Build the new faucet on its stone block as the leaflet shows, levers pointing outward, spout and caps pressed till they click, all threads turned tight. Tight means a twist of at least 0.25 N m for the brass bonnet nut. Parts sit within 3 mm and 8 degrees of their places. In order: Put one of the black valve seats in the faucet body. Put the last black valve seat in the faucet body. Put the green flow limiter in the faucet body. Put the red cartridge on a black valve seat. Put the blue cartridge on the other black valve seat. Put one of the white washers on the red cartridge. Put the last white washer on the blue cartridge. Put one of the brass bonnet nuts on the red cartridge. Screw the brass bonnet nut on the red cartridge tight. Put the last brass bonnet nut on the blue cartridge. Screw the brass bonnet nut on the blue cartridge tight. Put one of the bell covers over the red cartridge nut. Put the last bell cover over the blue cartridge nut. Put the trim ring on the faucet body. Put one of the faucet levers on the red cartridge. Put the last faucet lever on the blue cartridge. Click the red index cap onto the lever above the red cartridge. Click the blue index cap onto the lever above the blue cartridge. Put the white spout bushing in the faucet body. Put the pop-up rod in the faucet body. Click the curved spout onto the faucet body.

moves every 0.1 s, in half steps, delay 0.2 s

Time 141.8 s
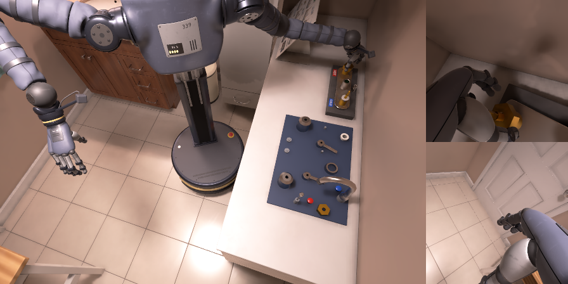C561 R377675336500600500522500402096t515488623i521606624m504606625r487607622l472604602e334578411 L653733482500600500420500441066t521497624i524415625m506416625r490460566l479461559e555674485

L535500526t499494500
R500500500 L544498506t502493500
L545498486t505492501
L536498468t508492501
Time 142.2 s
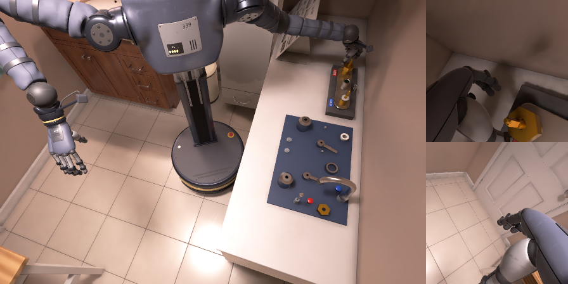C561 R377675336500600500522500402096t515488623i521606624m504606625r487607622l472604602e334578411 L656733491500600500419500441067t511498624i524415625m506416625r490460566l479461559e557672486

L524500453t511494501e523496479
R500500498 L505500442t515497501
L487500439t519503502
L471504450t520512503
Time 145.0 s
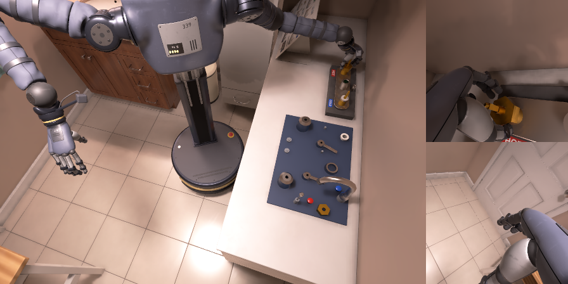C561 R377675336500600500522500402096t515488623i521606624m504606625r487607622l472604602e334578411 L651734481500600500405500469053t515488625i524419625m506420625r490460565l479461559e550670493

L498498496500508500500m500501500
hold
hold
Lt500497500i500503500m500503500
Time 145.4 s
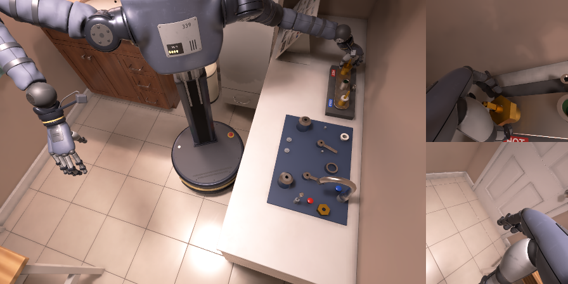C561 R377675336500600500522500402096t515488623i521606624m504606625r487607622l472604602e334578411 L650733479500600501401500483053t515487624i524420625m506419625r490460566l479461559e550668495

Lt500495500i500505500m500505500
Lt500495500i500505500m500505500
Lt500496500i500505500m500505500
Lt500501500i500505500m500505500
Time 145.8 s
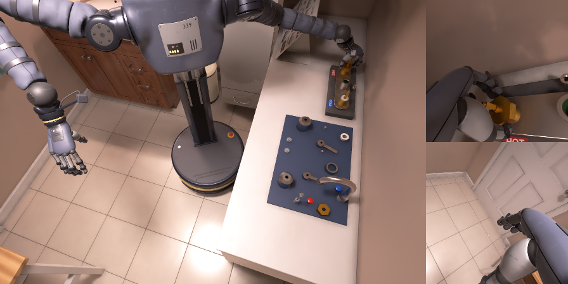C561 R377675336500600500522500402096t515488623i521606624m504606625r487607622l472604602e334578411 L650733480500600501401500483048t515485624i524422625m506422625r490460566l479461559e550668495

Li500505500m500505500
Li500505500m500505500
Li500505500m500505500
Li500501500m500502500
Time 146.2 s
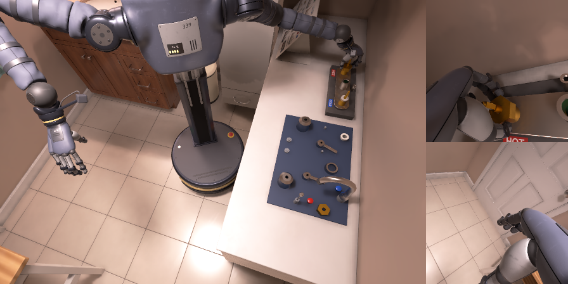C561 R377675336500600500522500402096t515488623i521606624m504606625r487607622l472604602e334578411 L650733479500600501401500483041t515484624i524429625m506428625r490460566l479461559e550668495

Lt501483497i499507498m500507497r500500499l500500499
Lt503465491i498515495m499515494r500500497l501500497
Lt505453482i497523492m499522490
Lr500500497
Lt505454481i497525491m499523489r500500497l501500498
Lt505454481l501500498
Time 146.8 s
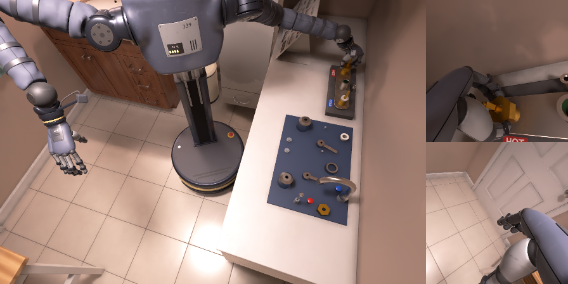C561 R377675336500600500522500402096t515488623i521606624m504606625r487607622l472604602e334578411 L650733479500600501401500483035t515482624i524432625m506432625r490460563l479461557e550668495

Lr500500497l500500498
Ll500500498
L500500500500502500500r500499497l500500498
L500500500500512498500
L500500500500524498500m501523490r500499498l500499498
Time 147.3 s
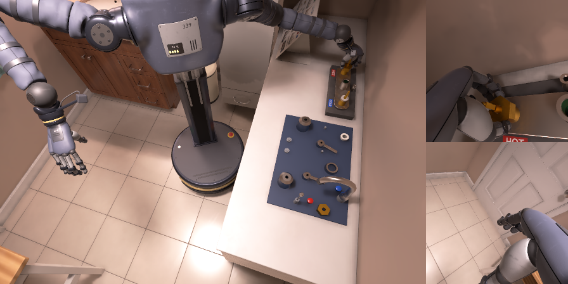C561 R377675336500600500522500402096t515488623i521606624m504606625r487607622l472604602e334578411 L650733479500600500401500483034t515481624i524432625m504432625r490460560l479461554e550668495

L500500500500532500500
L500500500500532500500e511464521
L500500498500530500500t499454480m500521490r499499499l500499499
L498500496500528500500e506488506
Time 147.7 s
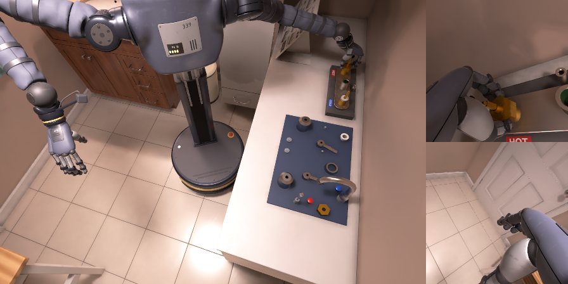C561 R377675336500600500522500402096t515488623i521606624m504606625r487607622l472604602e334578411 L650733480500600501400500498034t519481624i524431625m505433625r490459557l479460552e551665498

L498500496498520500500t494453480m500519491r500499499
L498500496498514498500e496506498
L500500500500498500500e500500500
Lt492454480r500499499l500499500
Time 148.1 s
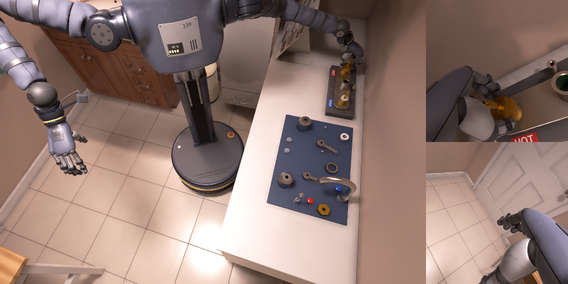C561 R377675336500600500522500402096t515488623i521606624m504606625r487607622l472604602e334578411 L650733480500600500401500515034t523481624i524431625m506435625r490458556l478459551e552661500

hold
L500500498
Lt492453480
Lt494465489i498519494m500514494
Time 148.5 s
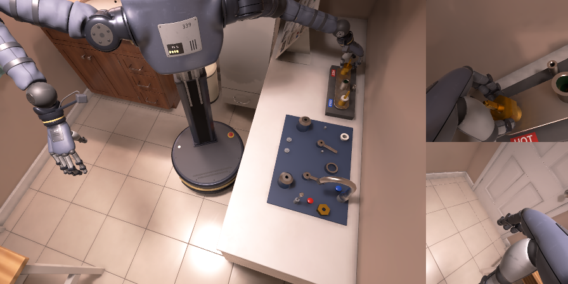C561 R377675336500600500522500402096t515488623i521606624m504606625r487607622l472604602e334578411 L650733480500600500401500513034t521482624i524431625m506434625r490457556l478458551e552661500

Lt497490499i499506499m500504499
Lt500501500i500499500m500499500
Lt500502500i500498500m500498500
Lt500502500i500496500m500497500
Lt499503500i500496500m500495500r500500501
Lt496507500i500490500m500488500r500501502l500500503
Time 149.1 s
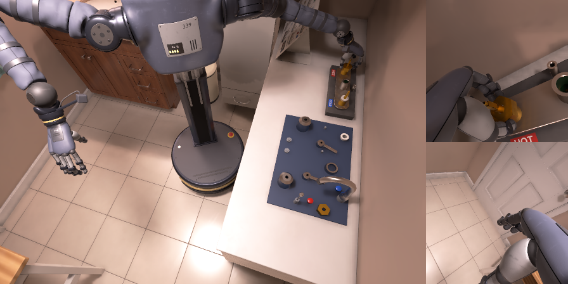C561 R377675336500600500522500402096t515488623i521606624m504606625r487607622l472604602e334578411 L650733480500600500401500514039t522484625i524429626m506433625r490457556l478458551e552661500

Lt495503500i500493500r500502506l501502505
Lt495500500r500501504l501502506
Lr500501506l500501503
Lt498498500r500501505l500500502
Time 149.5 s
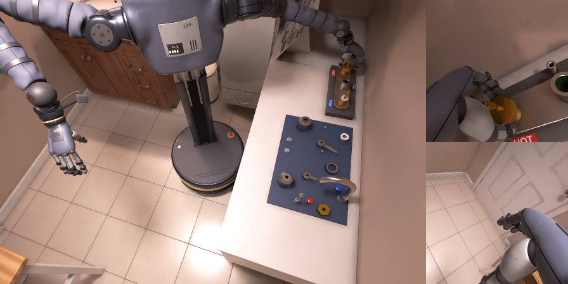C561 R377675336500600500522500402096t515488623i521606624m504606625r487607622l472604602e334578411 L650733480500600500401500514053t519489625i524420626m506422625r490458558l478459553e552661500

Ll500500502
hold
Lr500500501
hold
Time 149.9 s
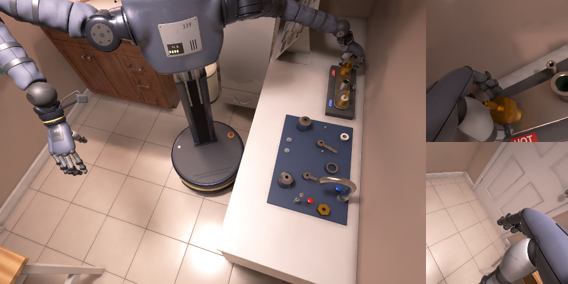C561 R377675336500600500522500402096t515488623i521606624m504606625r487607622l472604602e334578411 L650733480500600500401500514052t516487625i524420626m506420625r490460565l478460558e552661500

L500496500t500501500i500499500m500499500l500501501
L498482498e492506500
L496464492l501501501e486510501
L490448467502502500500e482510503
L481440441502504500500e478520497
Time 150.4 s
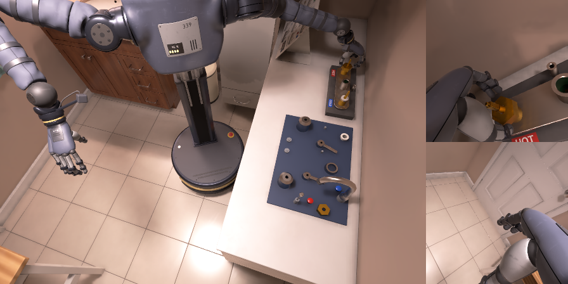C561 R377675336500600500522500402096t515488623i521606624m504606625r487607622l472604602e334578411 L650731479500600500401500514054t515488625i524419626m506419625r490460566l478461559e552661500

L472452419502506498500e480524491
L469470406502506498500e489522487
L467480398502506500500
L467480398502506500500
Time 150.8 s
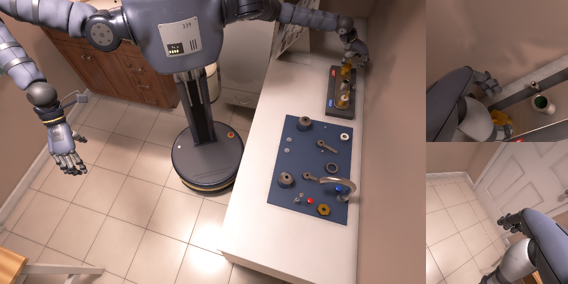C561 R377675336500600500522500402096t515488623i521606624m504606625r487607622l472604602e334578411 L645720466501600502402500517054t515488625i524419626m506419625r490460566l479461560e547665499

L467478398502508500500
L465478398502508500500
L465478400504508500500
L465478400504506500500
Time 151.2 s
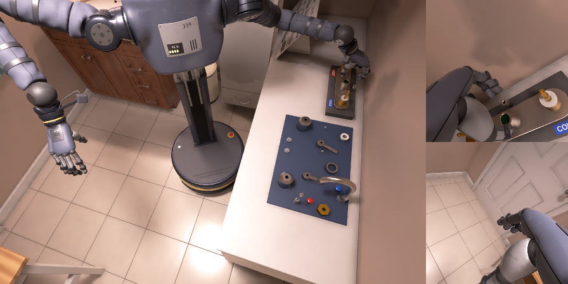C561 R377675336500600500522500402096t515488623i521606624m504606625r487607622l472604602e334578411 L638716444501600504402501522054t515488625i524419626m506419625r490460566l479461560e548669495

L467478398502506500500
L467480398502508500500
L467480400502508500500e540508458
L467478400502506500500e542504454
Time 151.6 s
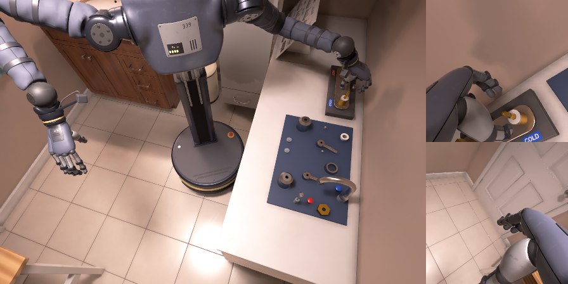C561 R377675336500600500522500402096t515488623i521606624m504606625r487607622l472604602e334578411 L631711422502600506404500527054t515488625i524419626m506419625r490460566l479461560e553673488

L467478400502506498500e545504446
L465478398502508498500
L465478400502508500500
L467478400502506500500
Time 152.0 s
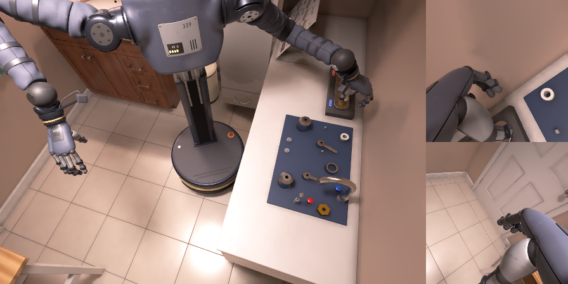C561 R377675336500600500522500402096t515488623i521606624m504606625r487607622l472604602e334578411 L623706401504600508405501532054t515488625i524419626m506419625r490460566l479461560e562674478

L467478400502506500500
L467478400502506500500
L465478400502508500500
L465478398502508500500
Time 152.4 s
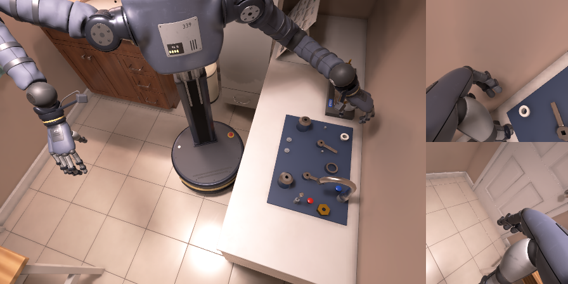C561 R377675336500600500522500402096t515488623i521606624m504606625r487607622l472604602e334578411 L616702379505599510407501536054t515488625i524419626m506419625r490460566l479461560e571675462

L467478398502506498500
L465478400502506498500
L465478400502508500500
L465478400500508500500
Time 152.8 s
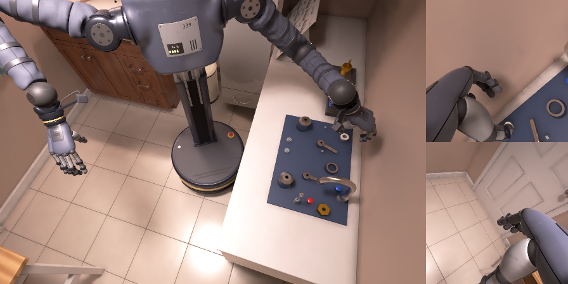C561 R377675336500600500522500402096t515488623i521606624m504606625r487607622l472604602e334578411 L609697358506599512409501540054t515488625i524419626m506419625r490460566l479461560e575675441

L465478400500506500500
L465482400502508498500
L465490398504510498500
L467500400502510498500
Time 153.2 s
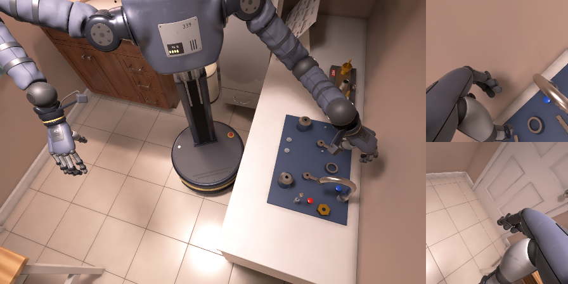C561 R377675336500600500522500402096t515488623i521606624m504606625r487607622l472604602e334578411 L601692336507599513411500545054t515488625i524419626m506419625r490460566l479461560e573674419

L470514412502508498500
L474530425500506498500
L479546439
L482558451
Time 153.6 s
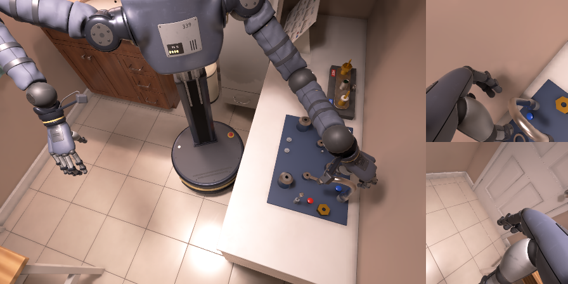C561 R377675336500600500522500402096t515488623i521606624m504606625r487607622l472604602e334578411 L594694316509598516414500551054t515488625i524419626m506419625r490460566l479461560e566670400

L488568463e477500479
L491574474
L495580484
L496582492
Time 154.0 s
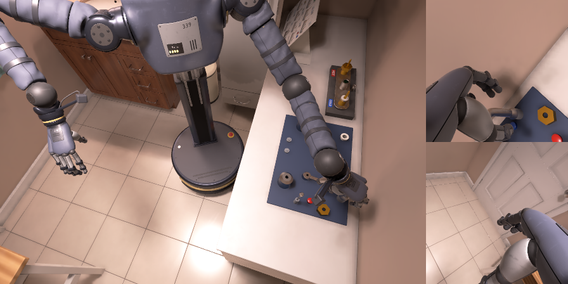C561 R377675336500600500522500402096t515488623i521606624m504606625r487607622l472604602e334578411 L591706306510598515414500552054t515488625i524419626m506419625r490460566l479461560e559669392

L498580498
L500580500500500500500
L500580500
L500576500
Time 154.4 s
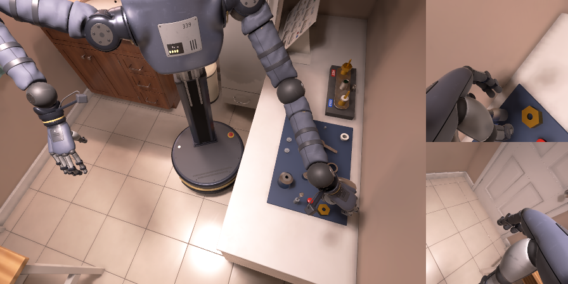C561 R377675336500600500522500402096t515488623i521606624m504606625r487607622l472604602e334578411 L590724304509598515414500552054t515488625i524419626m506419625r490460566l479461560e555671390

L500560500
L500542500
L500520500
hold
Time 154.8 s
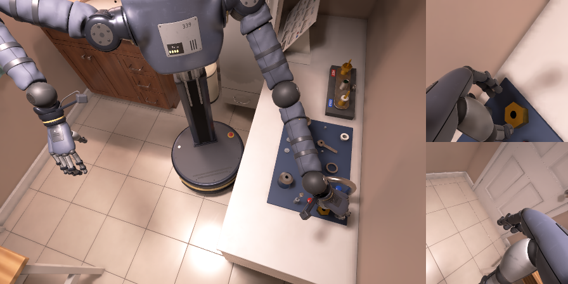C561 R377675336500600500522500402096t515488623i521606624m504606625r487607622l472604602e334578411 L590739304509598516414500552054t515488625i524419626m506419625r490460566l479461560e550671387

hold
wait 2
L500502502
L496510508
L493518512500500502500
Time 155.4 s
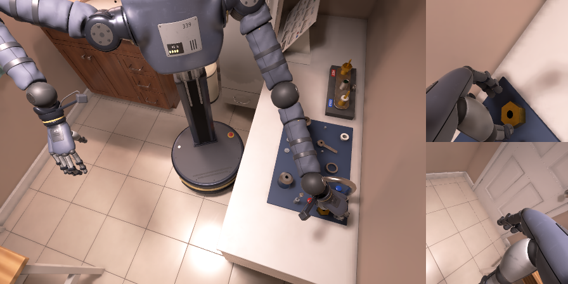C561 R377675336500600500522500402096t515488623i521606624m504606625r487607622l472604602e334578411 L590740304509598515414500552054t515488625i524419626m506419625r490460566l479461560e549671386

L494526510
L498530504
L500528500
L500520500
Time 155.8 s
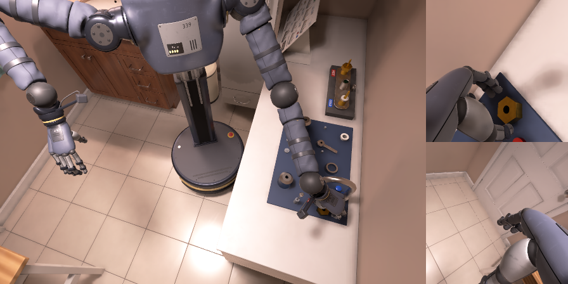C561 R377675336500600500522500402096t515488623i521606624m504606625r487607622l472604602e334578411 L589744306509598515414499552054t515488625i524419626m506419625r490460566l479461560e549672387

L498512500
hold
hold
Lt500496500i500504500m500504500
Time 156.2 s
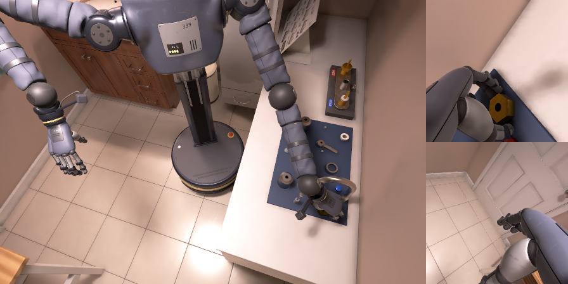C561 R377675336500600500522500402096t515488623i521606624m504606625r487607622l472604602e334578411 L589749306508598515414499552054t515488625i524419626m506419625r490460566l479461560e547671385

Lt500495500i500505500m500505500
Li500505500m500505500
Lt500496500i500506500m500505500
Lt500496500i500506500m500505500
